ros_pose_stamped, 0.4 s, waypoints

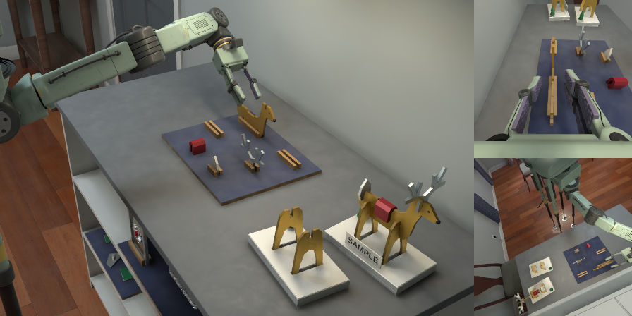R 846 -197 931, -21 -79 -57, -97 26 0, 42. Base. Camera -220 -1204 1677, 60 59 -55, 70 -71 1
pose: {position: {x: 0.8461, y: -0.1972, z: 0.9306}, orientation: {x: 0.541, y: -0.702, z: 0.281, w: 0.368}}
gripper: {position: 0.0420}
base: {forward: 0.0000, left: 0.0000, turn_left: 0.000}

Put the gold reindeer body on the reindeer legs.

pose: {position: {x: 0.8456, y: -0.1974, z: 0.9212}, orientation: {x: 0.537, y: -0.706, z: 0.276, w: 0.370}}
base: {forward: 0.0000, left: 0.0001, turn_left: 0.000}
